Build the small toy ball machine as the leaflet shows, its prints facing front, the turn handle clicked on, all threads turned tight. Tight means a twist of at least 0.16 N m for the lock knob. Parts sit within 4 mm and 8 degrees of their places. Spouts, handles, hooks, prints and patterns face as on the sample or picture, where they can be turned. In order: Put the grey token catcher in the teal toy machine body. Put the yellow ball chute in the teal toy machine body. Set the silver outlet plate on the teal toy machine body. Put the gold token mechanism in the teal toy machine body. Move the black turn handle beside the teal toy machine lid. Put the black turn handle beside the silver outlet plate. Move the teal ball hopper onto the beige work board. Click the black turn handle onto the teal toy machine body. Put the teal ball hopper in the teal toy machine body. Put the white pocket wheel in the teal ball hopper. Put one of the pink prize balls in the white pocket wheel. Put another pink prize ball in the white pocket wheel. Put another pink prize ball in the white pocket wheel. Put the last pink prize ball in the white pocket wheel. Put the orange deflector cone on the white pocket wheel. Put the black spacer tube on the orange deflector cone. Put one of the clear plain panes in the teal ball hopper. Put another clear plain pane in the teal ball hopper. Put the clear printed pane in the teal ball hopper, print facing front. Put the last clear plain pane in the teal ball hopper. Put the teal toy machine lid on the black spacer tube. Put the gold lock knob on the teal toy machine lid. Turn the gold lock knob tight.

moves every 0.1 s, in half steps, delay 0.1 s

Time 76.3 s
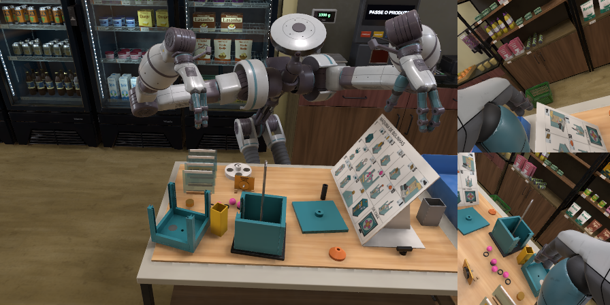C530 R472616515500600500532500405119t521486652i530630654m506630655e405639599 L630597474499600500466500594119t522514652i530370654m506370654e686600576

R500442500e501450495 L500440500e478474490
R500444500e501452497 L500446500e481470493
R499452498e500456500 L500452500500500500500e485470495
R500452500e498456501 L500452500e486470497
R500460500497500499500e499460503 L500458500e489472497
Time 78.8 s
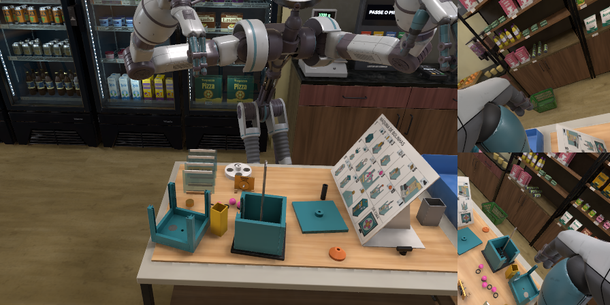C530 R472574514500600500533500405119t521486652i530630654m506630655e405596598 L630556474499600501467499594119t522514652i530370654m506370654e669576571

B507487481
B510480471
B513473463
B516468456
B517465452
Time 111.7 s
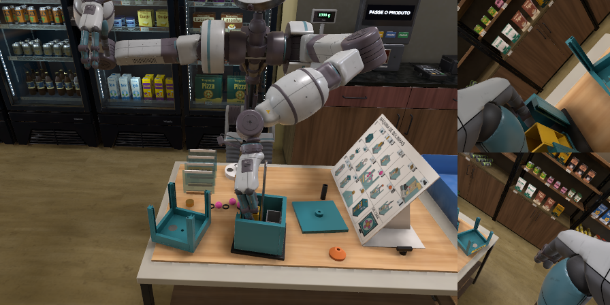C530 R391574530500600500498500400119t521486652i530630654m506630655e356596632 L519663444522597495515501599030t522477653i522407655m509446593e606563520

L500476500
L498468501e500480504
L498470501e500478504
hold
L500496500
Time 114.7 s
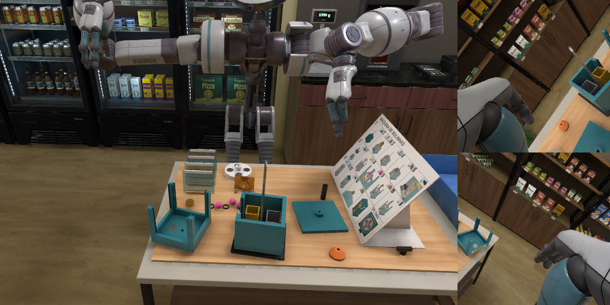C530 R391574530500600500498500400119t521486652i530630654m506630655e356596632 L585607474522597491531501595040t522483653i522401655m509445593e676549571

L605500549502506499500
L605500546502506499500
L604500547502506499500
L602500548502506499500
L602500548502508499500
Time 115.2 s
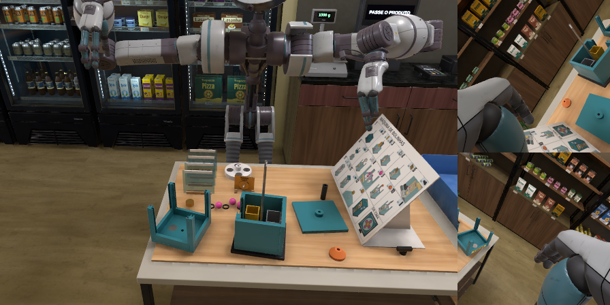C530 R391574530500600500498500400119t521486652i530630654m506630655e356596632 L612607487523597490537501593040t522483653i522401655m509445593e693566595

L605502549502508499500
L605508549502506499500
L602516548502506499500
L600526545501506497500
L596538542501506497500
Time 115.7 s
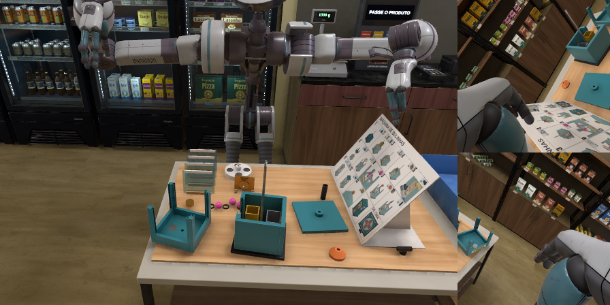C530 R391574530500600500498500400119t521486652i530630654m506630655e356596632 L639609500522597489543501590040t522483653i522401655m509445593e701583620

L591550543502506499500
L582566539502508499500
L572576534502508499500e495548569
L561590526e493544558
L548598522500504500500
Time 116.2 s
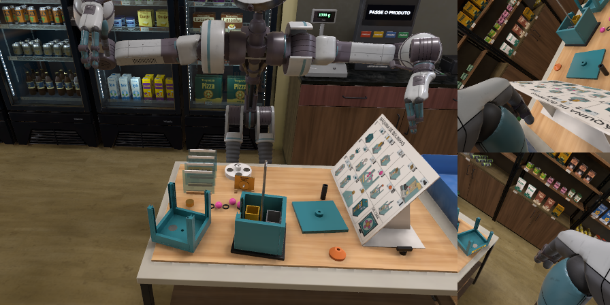C530 R391574530500600500498500400119t521486652i530630654m506630655e356596632 L661623511522597488549500587040t522483653i522401655m509445593e701596641

L535606516
L524610513e494514536
L514612508e496510524
L508612505e497510514
L503606501e498506501
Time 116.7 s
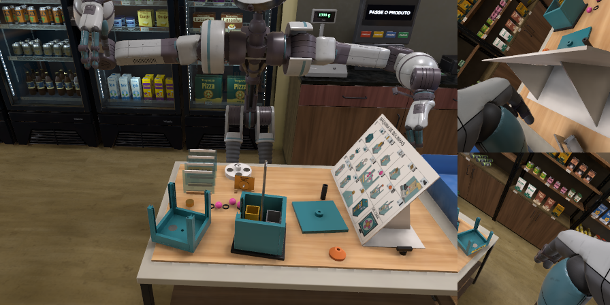C530 R391574530500600500498500400119t521486652i530630654m506630655e356596632 L670650515522597488551500586040t522483653i522401655m509445593e700602652

L500598500
L500580500
L501560502
L500532500
hold
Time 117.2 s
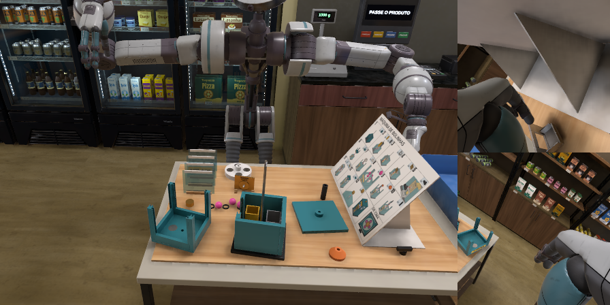C530 R391574530500600500498500400119t521486652i530630654m506630655e356596632 L671673515522597488550499586040t522483653i522401655m509445593e700601651

L498500501
hold
hold
hold
L493514488
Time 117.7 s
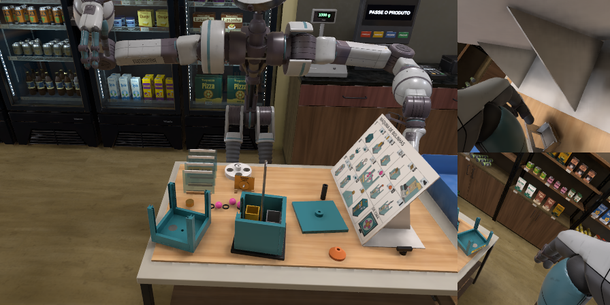C530 R391574530500600500498500400119t521486652i530630654m506630655e356596632 L671675515522597487551500586040t522483653i522401655m509445593e700601651

L485528479e507478465
L486542481e508470463
L491548489e505474466
L495542496
L499528498
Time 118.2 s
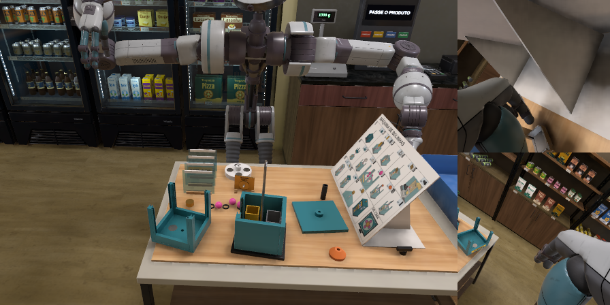C530 R391574530500600500498500400119t521486652i530630654m506630655e356596632 L668684511523597488550499586040t522483653i522401655m509445593e701596644

L500512500
hold
hold
hold
L500502500t500496500i500502500
Lt500493500i500505500
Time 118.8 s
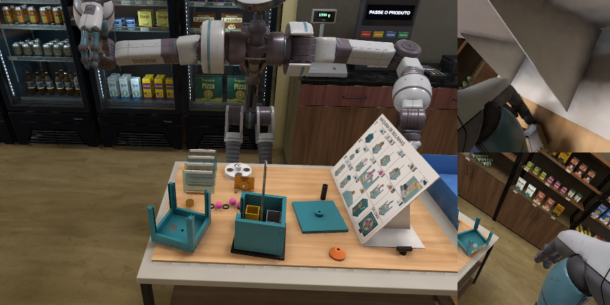C530 R391574530500600500498500400119t521486652i530630654m506630655e356596632 L668686511522597487550500586040t522483653i522400655m509445593e701596642

Lt500490500i500508500
Lt500489500i501511500
Lt500490500i501512500
Lt500499500i501505500
Lt501493498i502511498m500500497
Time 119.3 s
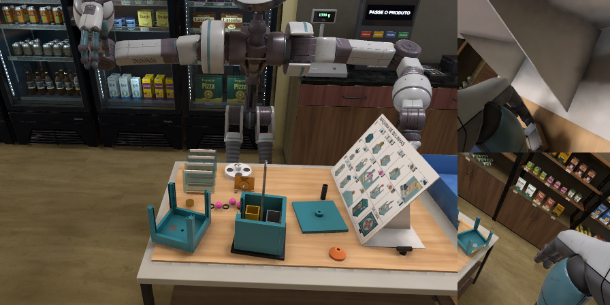C530 R391574530500600500498500400119t521486652i530630654m506630655e356596632 L668686511522597487551500586024t521471653i522408655m509445593e701596642

Lt501486496i502518496m500501496
Lt501483496i502519496
Lt501483496i503519496m500500496
Lm500500496
Lm500500496
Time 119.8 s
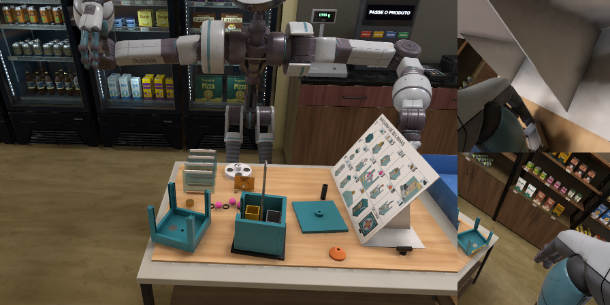C530 R391574530500600500498500400119t521486652i530630654m506630655e356596632 L668686511522597487550500586022t522470652i522410655m509446587e701596642

Lm500500496
hold
Lm500500496
L501500502
L501486502m500499497
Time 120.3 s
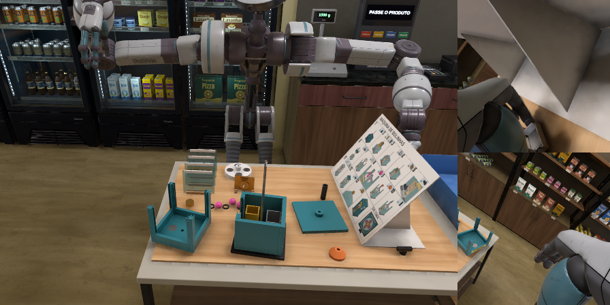C530 R391574530500600500498500400119t521486652i530630654m506630655e356596632 L668686511522597487550500586022t522470652i522410655m509446582e701596642

L500468500
L499442498500498500500
L499424498500496500500
L500404500500496500500e496510521
L500392500500496500500
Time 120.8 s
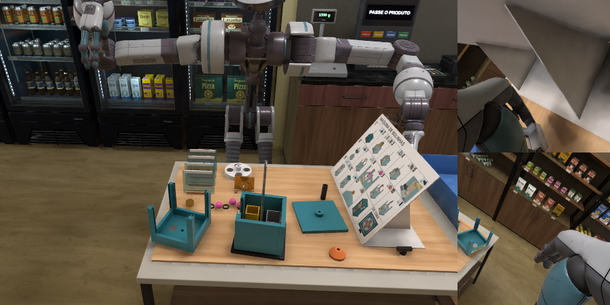C530 R391574530500600500498500400119t521486652i530630654m506630655e356596632 L668671511523597488549500587022t522470652i522411655m509445580e701596647

L499386498500494500500
L497388499502494499500
L492386495502494499500e501500490
L487388494e502500480
L476390491500496500500
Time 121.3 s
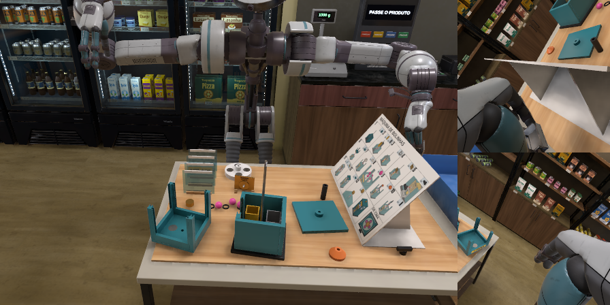C530 R391574530500600500498500400119t521486652i530630654m506630655e356596632 L667644511523597489545500589022t522470652i522411655m509445580e701597648

L465396489500494500500
L450400483
L436410480502496499500
L422424475503496501500
L411438472501496502500
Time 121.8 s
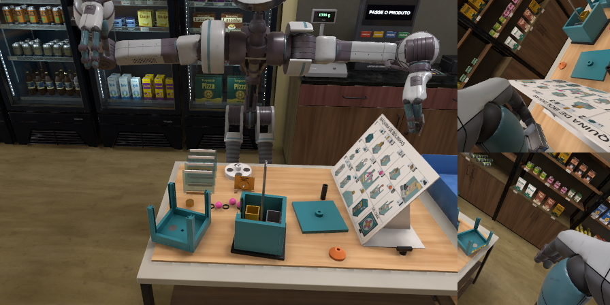C530 R391574530500600500498500400119t521486652i530630654m506630655e356596632 L655618508524597490542500591022t522470652i522411655m509445580e702592637

L402456470500496500500t502483497m500499499
L399470468500496500500
L393482467501496502500e484454409
L391492468501496502500e479450408
L391500468500496500500
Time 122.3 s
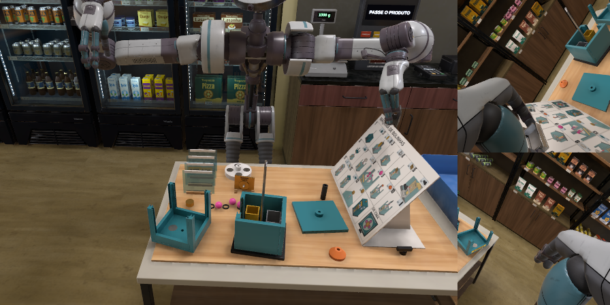C530 R391574530500600500498500400119t521486652i530630654m506630655e356596632 L629609499523597491538499592023t522470653i522411655m509444579e700581615

L391508468500496500500
L391506468498496501500
L393508467499496503500
L393510467501496502500e451458401
L391510468500496500500e444456401
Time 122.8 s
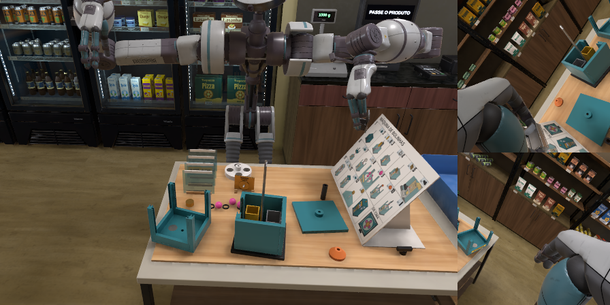C530 R391574530500600500498500400119t521486652i530630654m506630655e356596632 L598611490523597493534499594023t522470653i522411655m509444579e689568584

L391508468498496501500t502484497i501516497e438464402
L391510468499496503500t502486497i501514497e433468405
L393512467501496502500t502484497i502516497
L395516466500496500500t502483496i502518496
L396518463498496501500t502485497i502516497e419482413
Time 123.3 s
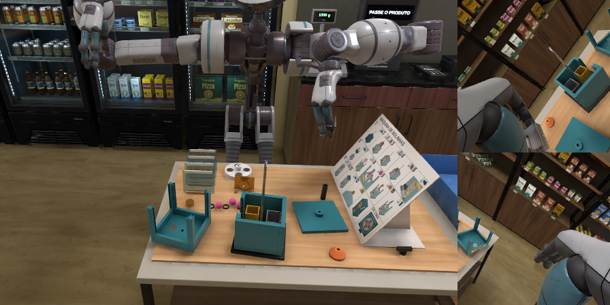C530 R391574530500600500498500400119t521486652i530630654m506630655e356596632 L573614482523597495530498595023t522470653i522411655m509444579e675561564

L396520463498496501500t501487497i501514497e415484418
L397526462t501489498i501512498e413492422
L401534460499496503500t501487497i502514497e410502426
L403538456499496503500t501485497i502516497e409504431
L406542457498496501500t501483496i502517496
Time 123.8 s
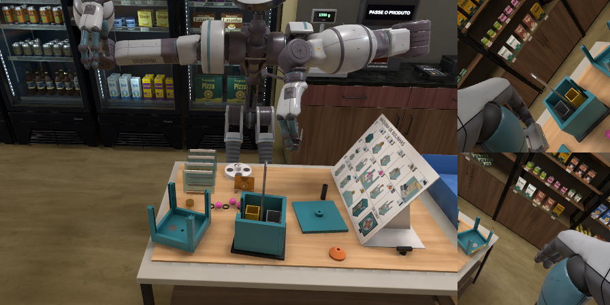C530 R391574530500600500498500400119t521486652i530630654m506630655e356596632 L544622471522597496526498597023t523471653i522411655m509444579e647558538

L407548456498496501500t501482496i502518496
L411552454498496501500e410522445
L417556452498496501500
L420560450498496501500
L424568452498496501500
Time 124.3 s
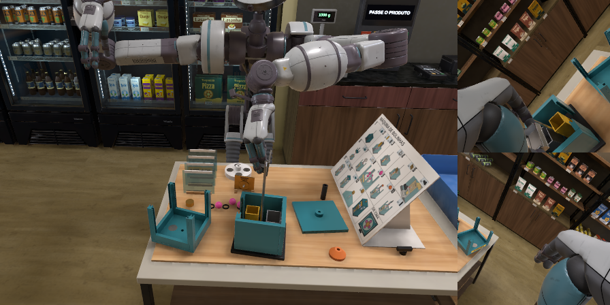C530 R391574530500600500498500400119t521486652i530630654m506630655e356596632 L523634460522597497522498597023t523471653i522411654m509444579e628562527

L430570451497496499500e415540465
L440564455498496501500e425534473
L450556460498496501500e436530480
L465542470
L480532482
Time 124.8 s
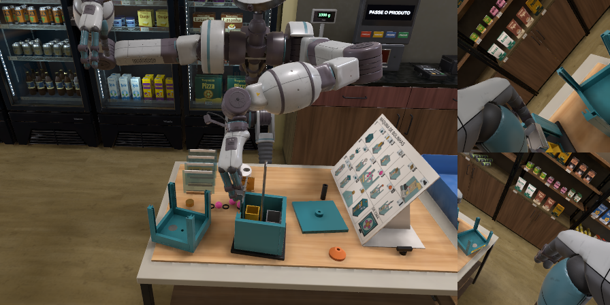C530 R391574530500600500498500400119t521486652i530630654m506630655e356596632 L506651448523597498518498598023t523471653i522411654m509444579e604573518

L494516490498500501500
Lt500485496i502515497
L502500499t500491498i501509498
Lt500493499i501507499
Lt500490498i501510498
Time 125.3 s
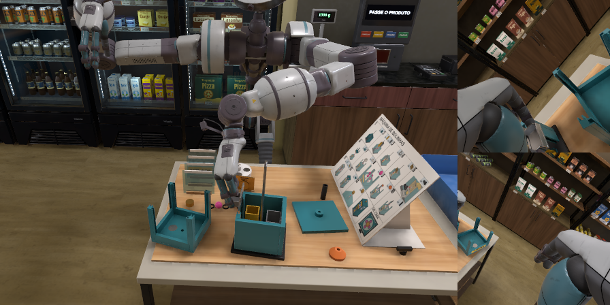C530 R391574530500600500498500400119t521486652i530630654m506630655e356596632 L505653447522597497518499598023t522471653i522411654m509444579e603575517

L500502500499500503500t501488498i502513498
L502506499t501485497i502514498
L504508500500500504500t501483496i502516497
L503506501t501482496i502518496
L500504500499500503500t501485497i502515497
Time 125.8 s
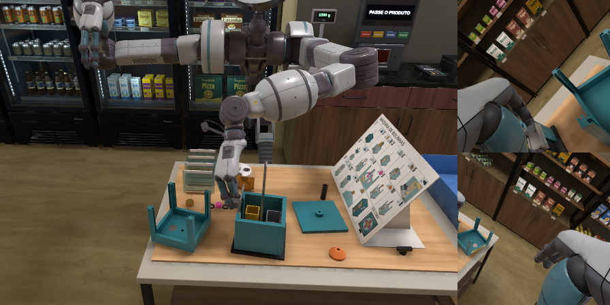C530 R391574530500600500498500400119t521486652i530630654m506630655e356596632 L505654447520598497518499598023t522471653i522411655m509444579e604576517

L497506499t501491498i501509498
L500508500t501493499i501507499
L500508500
L500508500t501491498i501510498
L500510500t501488498i501512498
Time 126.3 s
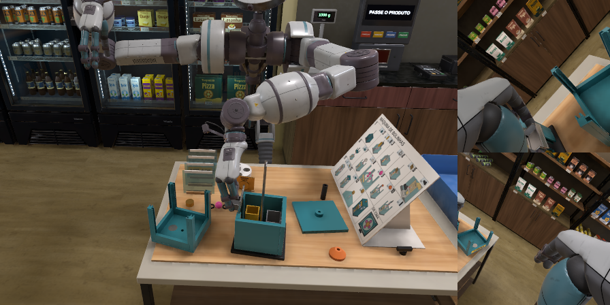C530 R391574530500600500498500400119t521486652i530630654m506630655e356596632 L505656447519598497519500598024t522471653i522410655m509444579e605578517

Lt501486497i502514497
Lt501484497i502515497
Lt501483496i502517497
Lt502482496i503518497
L500502500
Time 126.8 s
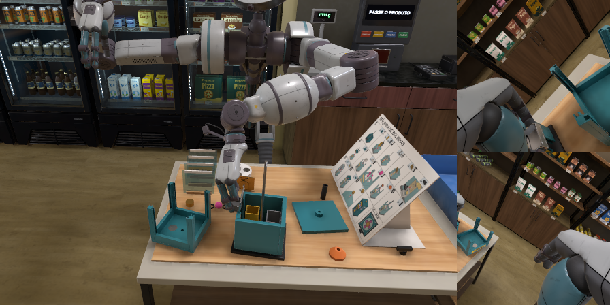C530 R391574530500600500498500400119t521486652i530630654m506630655e356596632 L505657447519598497519500598023t522471653i522411655m509444579e605578517

L500514500t502485497i502515497
L500532500t501491498i501509498
L498550501501500502500t501493499i501507499e493524497
L500562500i501508499e493528497
L500568500501498502500t501492498i501509498e493534497
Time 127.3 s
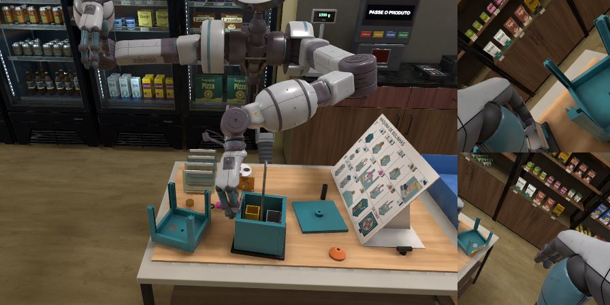C530 R391574530500600500498500400119t521486652i530630654m506630655e356596632 L505664447519598497518499598024t522471653i522410655m509444579e604582517

L501570502i501508499e491540496
L502566499i501509498e495538499
L502558499501500502500t502491498i502512498e496534500
L502542499t502488498i502514498
L502524499t502486497i502515497
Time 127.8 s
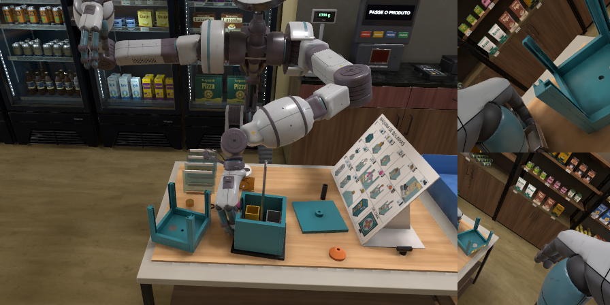C530 R391574530500600500498500400119t521486652i530630654m506630655e356596632 L505681447519598498518499598023t522471653i522410655m509444578e602591516

L500514500t502484497i502517497
Lt502483496i502519496
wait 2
Lt501491498i501509498
Lt500500501i500500501
Lt500501500i500499500
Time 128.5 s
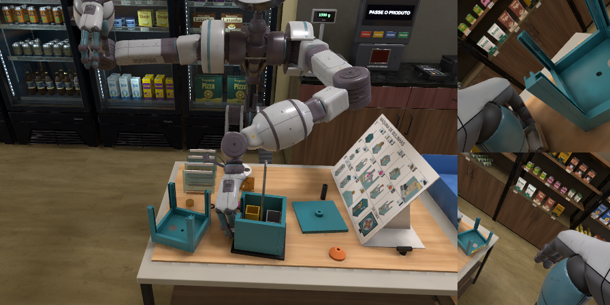C530 R391574530500600500498500400119t521486652i530630654m506630655e356596632 L505683447519598497518499598023t521471653i522411655m509444578e602593516

hold
Lt500501499i500500499
Li500499500
L502500499t500505500i499495500m500500501
Lt500506501m500499505
Li500497500m500502510
Li500500499m500504511
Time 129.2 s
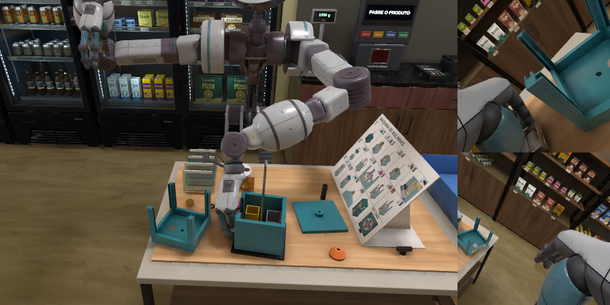C530 R391574530500600500498500400119t521486652i530630654m506630655e356596632 L505683447519598498518499598031t521476653i521405655m509444579e602593516

Li500501500m500501512
Lm499498511
Lm500498508
Lm500497506
L502496499m500499504
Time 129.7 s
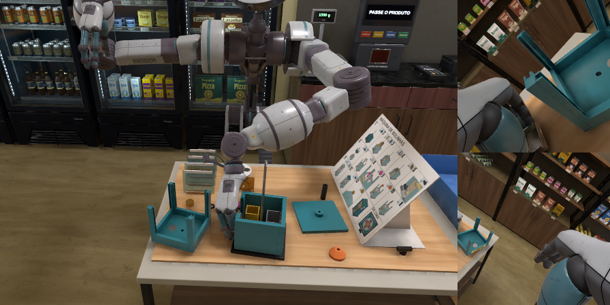C530 R391574530500600500498500400119t521486652i530630654m506630655e356596632 L505683447519598498518499598033t521479653i521405655m508446597e602593516

L502488499
L503476498501498502500m500499502
L502464499m500499501
L502466499m500499500
Lm500501498
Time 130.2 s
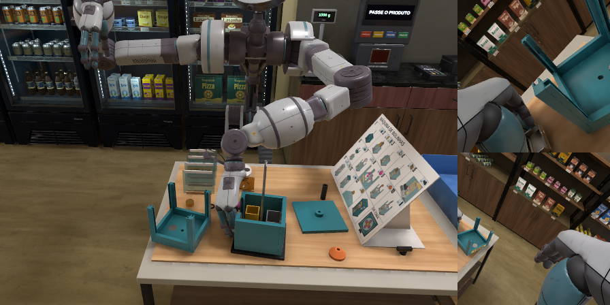C530 R391574530500600500498500400119t521486652i530630654m506630655e356596632 L505679447518598498518498598034t521479653i521405655m508445600e603591516

Lm500501497
Lm500501496
Lm500500497
Rm500499500 Lm500500496
Ri497500500m500482500 Lm501500495
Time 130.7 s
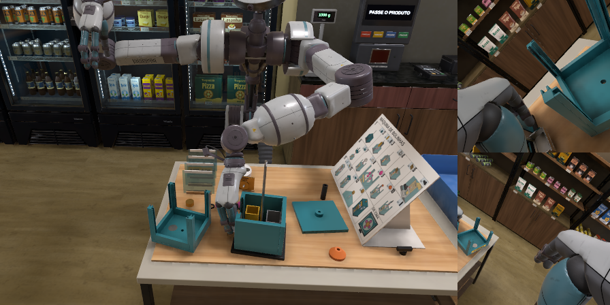C530 R391574530500600500498500400119t521486652i530630654m506630655e356596632 L505677447518598498518498598034t521479653i521405655m508445597e603590516

Ri494500500m500450485 Lm501500495
Ri493500499m502433457 Lm501500496
Ri494500499m503446442
Rm503475455 Lm500501498
Ri499500500m501493479
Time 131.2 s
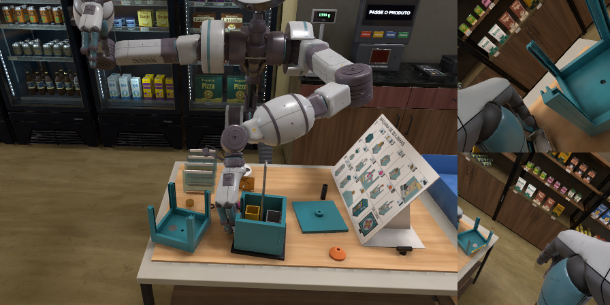C530 R391574530500600500498500400088t521486652i523629653m507561615e356596632 L505677447518598498518498598034t521479653i521405655m509444591e603590516

Rm500499494
Lm500501500
Rm500500499
hold
Lm500501501
Rt500502501i500492502 L503496501
Rt500505501i500488502 L503476501m500501502e502480499
Rt500508501i500486501 L503454501e504470500
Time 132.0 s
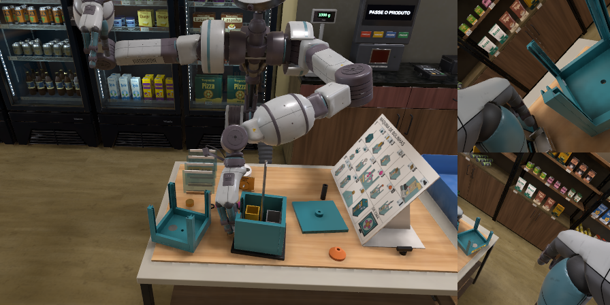C530 R391574530500600500498500400084t521486652i522628653m508554593e356596632 L505677447518598498518498598033t521479653i521405655m508446592e603590516

Rt500511501i500488500 L502438499e508462502
Rt500512501i500490500 L503432501e509462504
Ri500490500 L507424503498500501500e518460506
Rt500505499i500489500 L513422511497502502500e531462509
Rt500506499i500489500 L533436531492506507500m500499500e564468517
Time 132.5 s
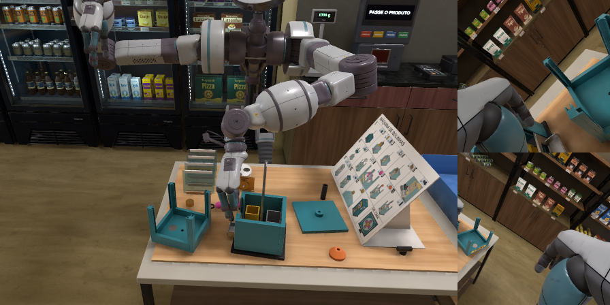C530 R391574530500600500498500400059t522501654i522607655m508554593e356596632 L505662447518598498518499598033t521479653i521405655m508446593e605581517

Rt500508499i500489500 L554448551489508509500e595470529
Rt499510500i500489500 L574464565490508511500e615480540
Rt500511500i501489500 L585470563490508511500e622492547
Rt500511500i501489500 L597482548490508511500e629500558
Rt500511500i501489500 L602486522490510511500e626508564
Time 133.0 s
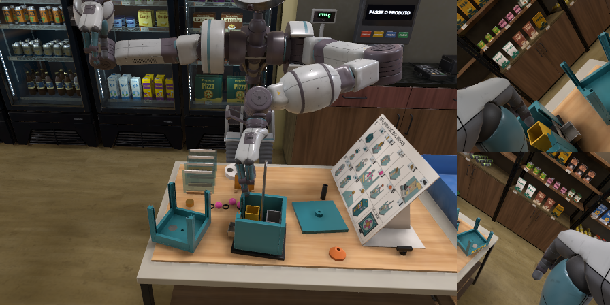C530 R391574530500600500498500400039t521513653i522590655m508554593e356596632 L519649459510599488524510597033t521479653i521405655m508446593e629575525

Rt500511500i500495500 L602484487488510512500e613508567
Rt500510500i501495500 L601498462491508512500e596524561
Rt500511500 L595498440489508513500e582522558
Rt500511500i500498500 L587510435491508512500e565524549
Rt500504499i500494499m500500499 L571522443490508511500
